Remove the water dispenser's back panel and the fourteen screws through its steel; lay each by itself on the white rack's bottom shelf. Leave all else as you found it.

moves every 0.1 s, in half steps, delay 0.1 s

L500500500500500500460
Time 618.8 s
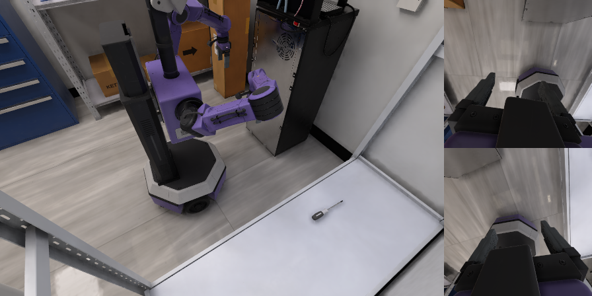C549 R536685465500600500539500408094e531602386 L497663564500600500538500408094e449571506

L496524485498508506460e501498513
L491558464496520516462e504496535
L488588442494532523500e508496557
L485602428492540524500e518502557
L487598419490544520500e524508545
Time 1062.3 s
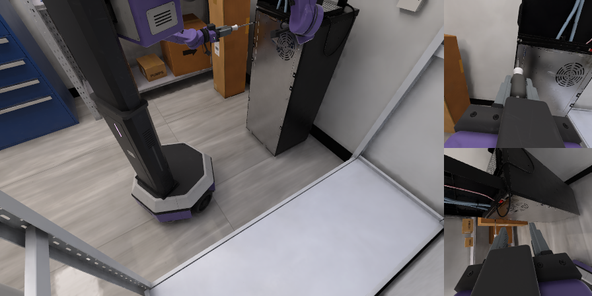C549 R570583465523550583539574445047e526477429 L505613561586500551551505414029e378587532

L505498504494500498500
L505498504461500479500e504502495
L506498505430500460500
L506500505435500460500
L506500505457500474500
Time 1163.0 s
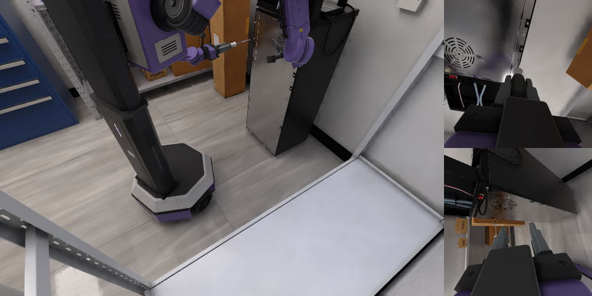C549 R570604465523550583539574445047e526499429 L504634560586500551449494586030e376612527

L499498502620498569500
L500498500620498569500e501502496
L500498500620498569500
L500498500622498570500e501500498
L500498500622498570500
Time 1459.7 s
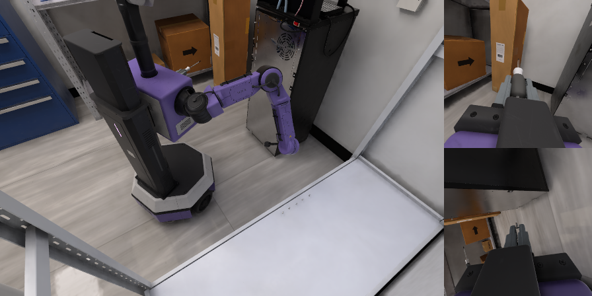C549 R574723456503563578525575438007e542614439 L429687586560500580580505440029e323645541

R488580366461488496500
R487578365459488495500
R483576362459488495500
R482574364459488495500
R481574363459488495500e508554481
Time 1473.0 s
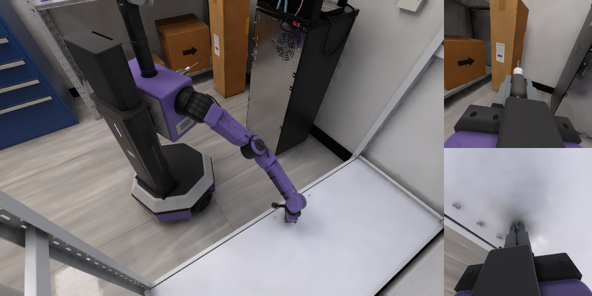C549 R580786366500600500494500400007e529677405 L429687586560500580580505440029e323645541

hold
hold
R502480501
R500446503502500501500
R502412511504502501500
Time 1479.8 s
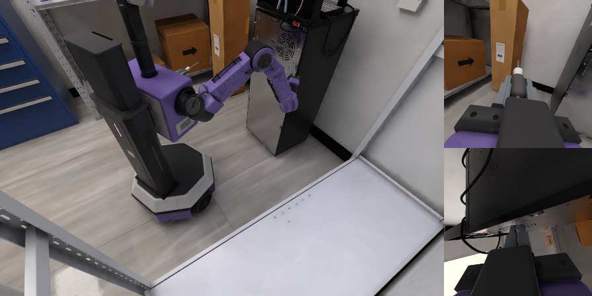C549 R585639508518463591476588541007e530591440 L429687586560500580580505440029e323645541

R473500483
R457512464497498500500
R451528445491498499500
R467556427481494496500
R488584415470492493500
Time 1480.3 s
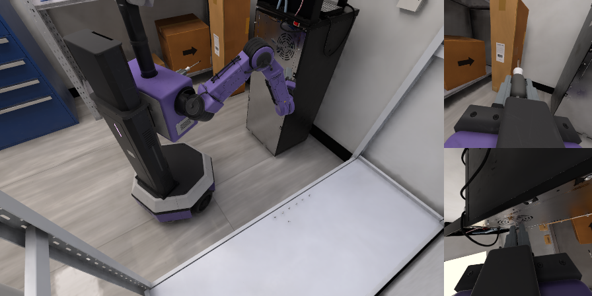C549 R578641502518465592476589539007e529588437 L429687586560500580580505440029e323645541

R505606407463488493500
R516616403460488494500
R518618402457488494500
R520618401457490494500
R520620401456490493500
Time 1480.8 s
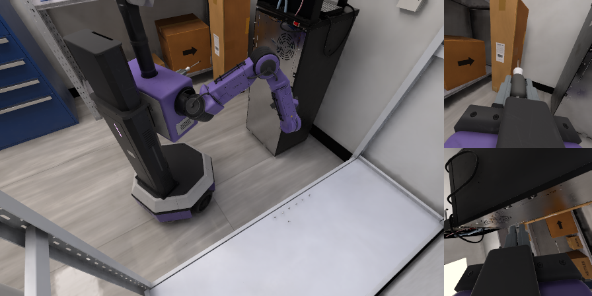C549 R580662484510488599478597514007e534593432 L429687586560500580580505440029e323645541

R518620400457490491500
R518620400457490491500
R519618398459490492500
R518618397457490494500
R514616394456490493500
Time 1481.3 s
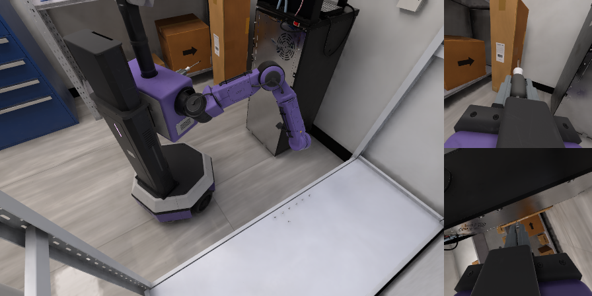C549 R584686464503516599484597484007e541604429 L429687586560500580580505440029e323645541

R509616391454490492500
R506614389454490492500
R503612386454490492500
R500610384454488492500e514560481
R494608382454488492500
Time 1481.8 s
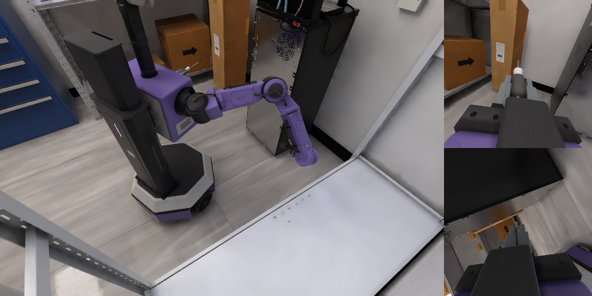C549 R586709443498545589491589455007e545617427 L429687586560500580580505440029e323645541

R490606380451488492500
R486602379451490492500
R483600377451490492500
R480598374453488491500
R476596372453488491500
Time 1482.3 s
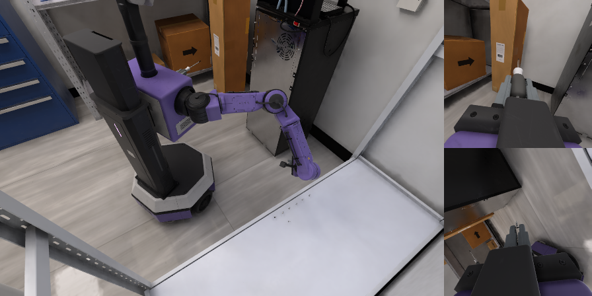C549 R584729419494571570501570429007e547629423 L429687586560500580580505440029e323644541

R472592371451488489500
R469590369450488491500
R466586369450488491500e495550489
R466586369450488491500e493548485
R464584368450488491500e491552486
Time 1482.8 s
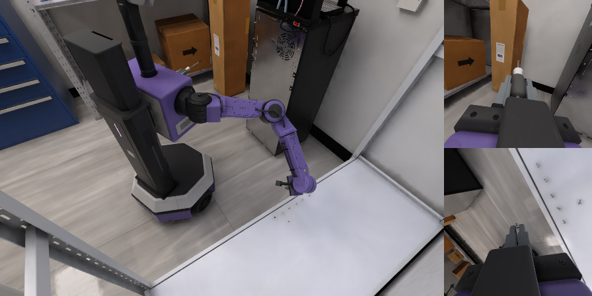C549 R578748393494590543511544411007e546641421 L429687586560500580580505440029e323644541

R464584368450488491500
R464584368450490491500
R466586372453490491500
R471596393459492492500
R478606418467492494500
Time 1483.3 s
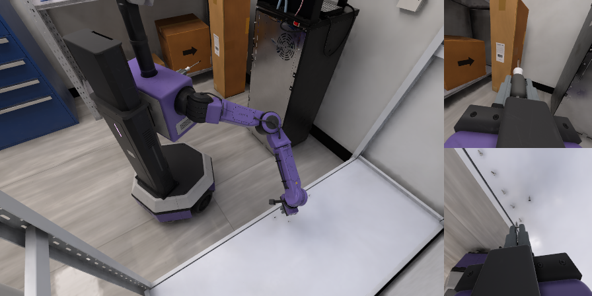C549 R572764367498599512521512403007e544653417 L429687586560500580580505440029e323644541

R485606449
R491596474
R494576491
R497558500
R499536502
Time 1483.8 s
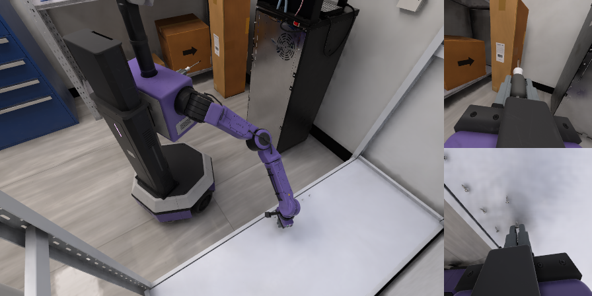C549 R569783358499600501524501403007e535670409 L429687586560500580580505440029e323644541

R499520502
hold
hold
hold
hold
R500500500500500500516
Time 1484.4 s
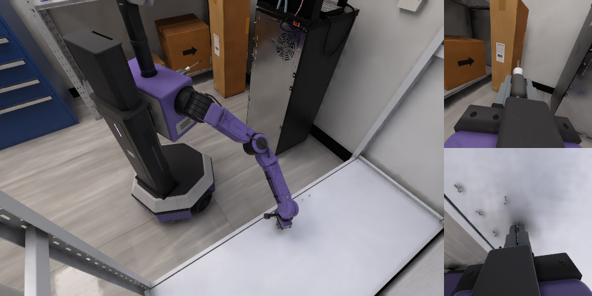C549 R569787358500600501524501403007e532674407 L429687586560500580580505440029e324644541

hold
hold
hold
R502474501
R504430505
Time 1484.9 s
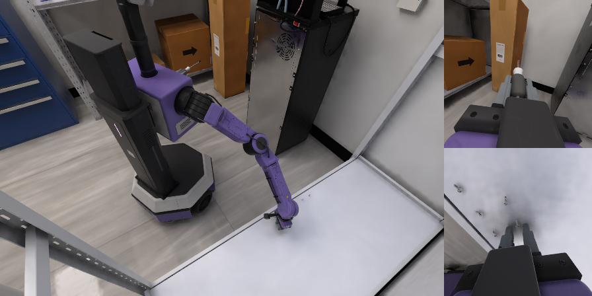C549 R569787358500600501524501403023e532674407 L429687586560500580580505440029e324644541

R508392520507502500500e565398550
R515376548518506503500e564386548
R522380575528508505500e551392535
R530392598539510508500
R537398610543510509500
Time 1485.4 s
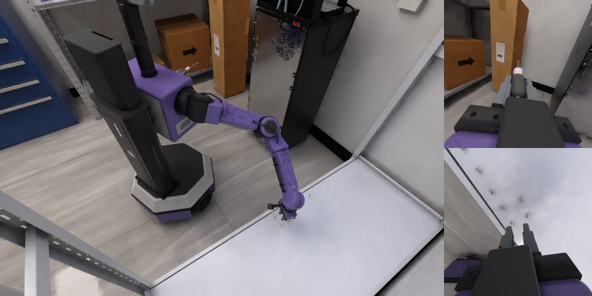C549 R572767366499600510521510403023e542658415 L429687586560500580580505440029e324645541

R541400618546512508500
R543400622547512509500
R543400622547512509500
R544398620547512509500
R541398621547512509500
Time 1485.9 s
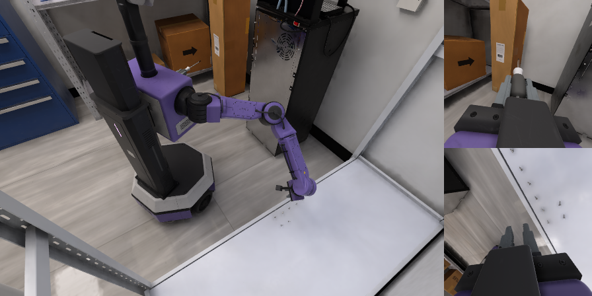C549 R580747389495592539512539409023e546643420 L429687586560500580580505440029e324645541

R541396621547512509500
R538392621549510508500e503440502 Le502500501
R535390619549510508500e500436500
R531388618549512508500
R526386615547512509500
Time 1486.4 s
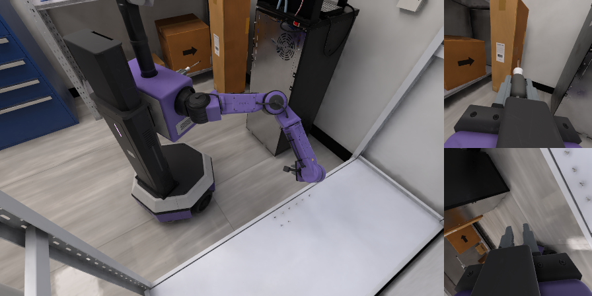C549 R587726413495575566503566425023e547631422 L429687586560500580580505440029e324645541

R521382614547512509500
R517380613547510509500
R515378612547510509500
R511378609546510508500
R506376608546510508500
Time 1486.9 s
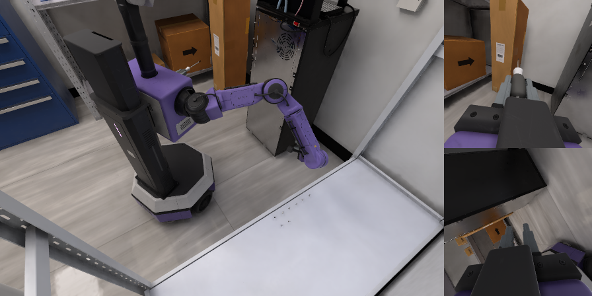C549 R591703435497551586493586449023e545618425 L429687586560500580580505440029e324645541

R501374604544510507500
R497372604544510507500
R495370600544510507500
R489370598544510507500
R485370596541510508500
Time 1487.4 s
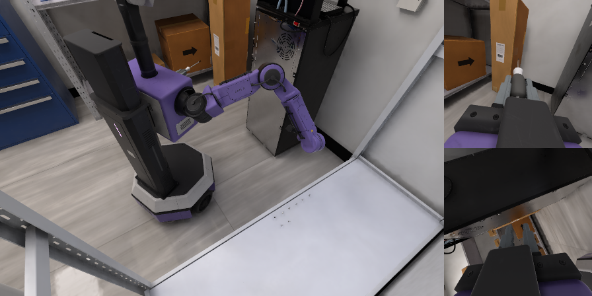C549 R591679456502524597486596477023e541605429 L429687586560500580580505440029e324645541

R484372594541508508500
R485372593541508508500
R483372592541508508500
R485370590541510508500
R482370590541510508500e452444522
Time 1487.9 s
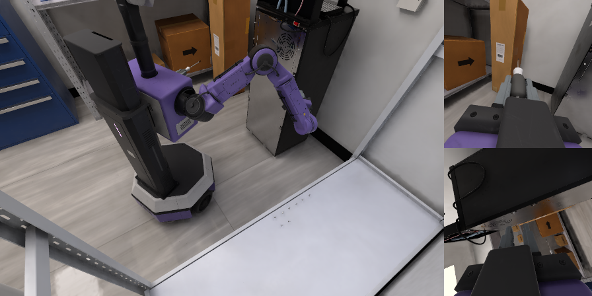C549 R588653475508496600480598505023e533592434 L429687586560500580580505440029e324645541

R483372589541510508500
R483374589541510508500
R485382583538510505500
R485394573534508505500
R489420553526506504500
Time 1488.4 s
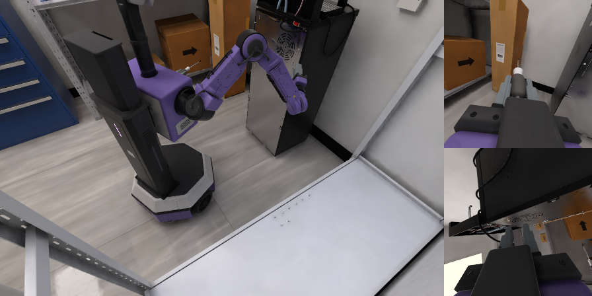C549 R585628492516470594476591533023e522581439 L429687586560500580580505440029e324644541

R492452531
R498478513
hold
hold
hold
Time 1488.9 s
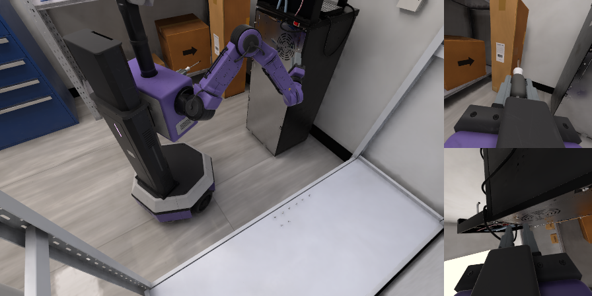C549 R583620498518462591476588541023e518578441 L429687586560500580580505440029e324644541

R500500500
R502494514
R508484540
R511478557
R510478559
R509482546
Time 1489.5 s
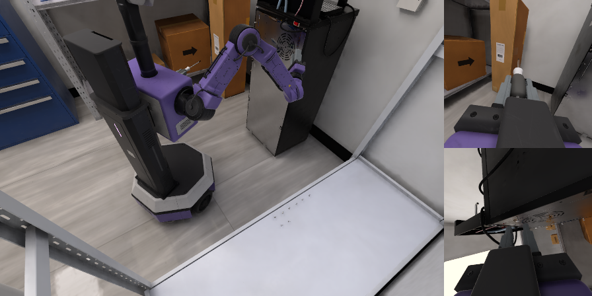C549 R585618504518462591476588541023e517579444 L429687586560500580580505440029e324644541

R506486529
hold
R501496508
hold
hold
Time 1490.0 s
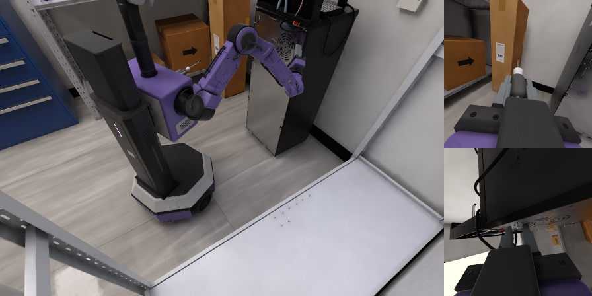C549 R586616509518462591476588541023e515579447 L429687586560500580580505440029e324644541

R500500500
hold
hold
R500500500500500500477
hold
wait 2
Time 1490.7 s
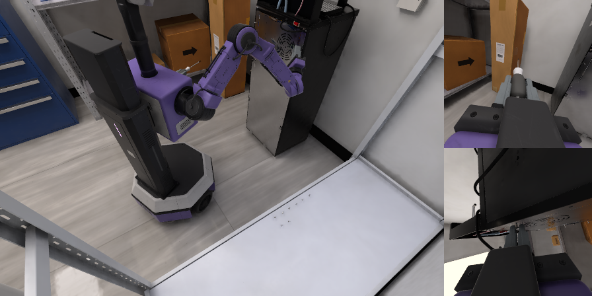C549 R586616509518462591476588541007e515579447 L429687586560500580580505440029e324644541

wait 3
R498500499
R497500498
R495500496
R494500495
hold
hold
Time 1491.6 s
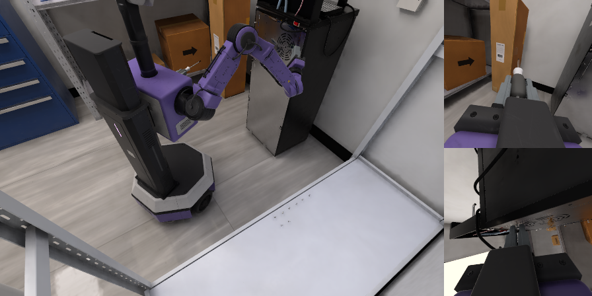C549 R585616508518462591476588541007e515579447 L429687586560500580580505440029e324644541

hold
hold
R487498493
R473502483
R457516464496500499500
R453536446490498497500
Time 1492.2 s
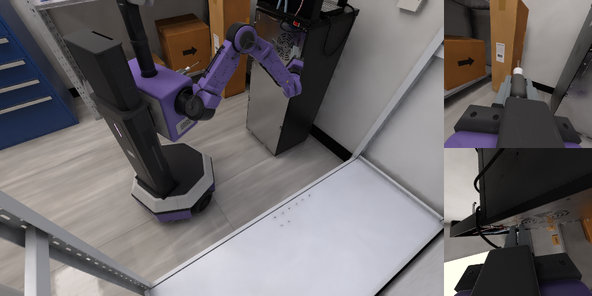C549 R582616507519462591476588541007e514578446 L429687586560500580580505440029e324644541

R470568432481494496500
R493598424472492495500
R511622419465490494500
R520632418463490493500
R522636415460488494500
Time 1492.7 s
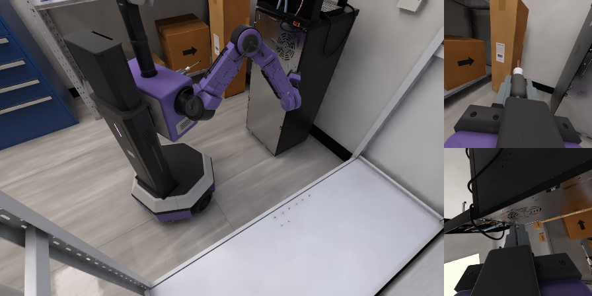C549 R579632493514477596477594526007e518578441 L429687586560500580580505440029e324644541

R522636415460490494500
R523636413460490494500
R522636415460490494500
R523636413460490494500
R523636413460490494500
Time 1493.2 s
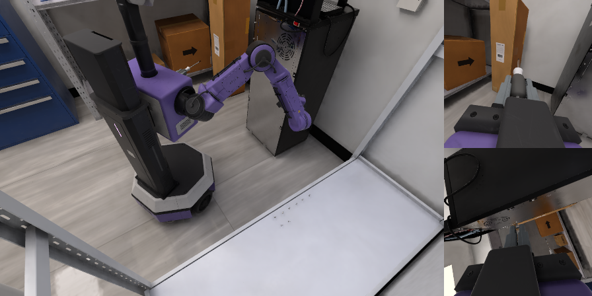C549 R584659477506502600481598499007e531589436 L429687586560500580580505440029e324644541

R521634412460492494500
R518634410460492494500
R513632406460492494500
R510630404459490492500
R502630401459490492500
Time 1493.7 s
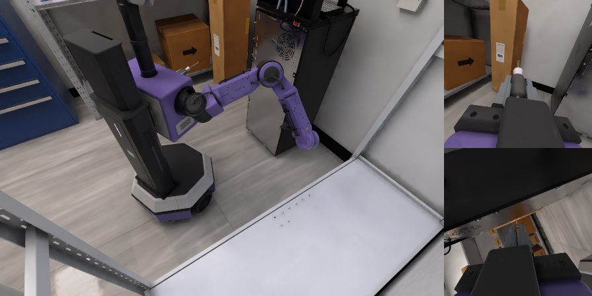C549 R588686459500528596487595472007e540604432 L429687586560500580580505440029e324644541

R496628399456490493500
R490626394456490493500
R484622392454490492500
R476618389454488492500
R471614386454488492500
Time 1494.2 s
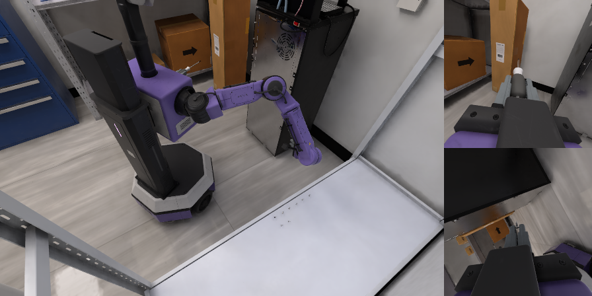C549 R587708441496552585494585448007e545618430 L429687586560500580580505440029e324644541

R464610383454488492500
R458608381454490492500
R450602381454490492500
R446598380454490492500
R442594379454488492500
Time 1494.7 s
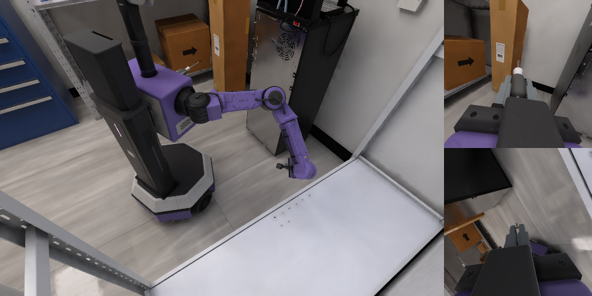C549 R579732415494577563504563423007e546630429 L429687586560500580580505440029e324644541

R437590378453488493500
R433586378451488492500
R433584378451490492500e495550496
R431584377454490492500
R431582377454490492500
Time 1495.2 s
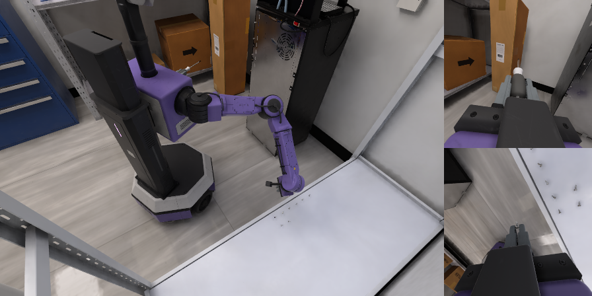C549 R567750391495593535514536408007e545641428 L429687586560500580580505440029e324644541

R431582377454488492500
R433584380454488492500
R442596396460490494500
R454606417469494495500
R471606447480496498500
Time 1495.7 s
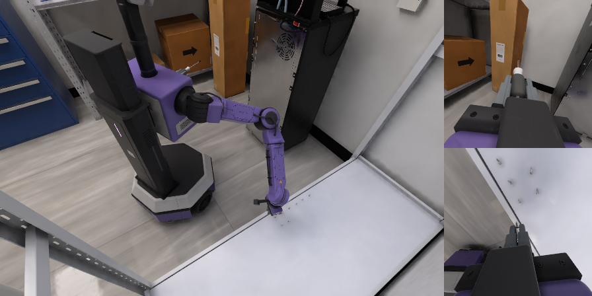C549 R554768368499600507522507403007e543654424 L429687586560500580580505440029e324644541

R485596472
R494578491
R498560499
R499538502
hold
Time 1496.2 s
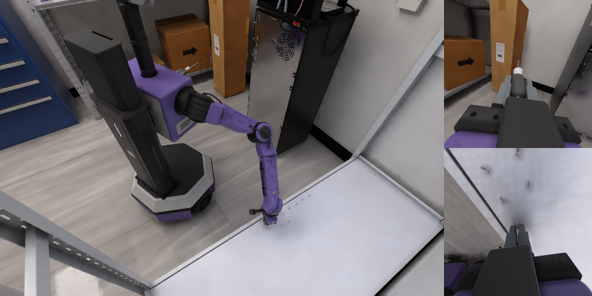C549 R551785363499600501524501403007e537668419 L429687586560500580580505440029e324644541

hold
hold
hold
R500500500498500499516
hold
hold
